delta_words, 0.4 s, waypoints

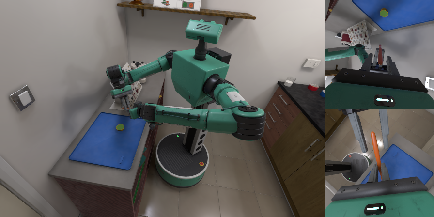R -170 580 704, 32 87 -38, -77 0 -64, 11. L -133 554 660, -54 50 68, -78 0 -63, 42. Base. Camera 900, 4 63 77, 100 -7 0

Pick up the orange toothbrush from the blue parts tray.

R right 1 up 1 tipaway 0 close 10 L left 1 down 1 away 3 tipaway 0 B500500500
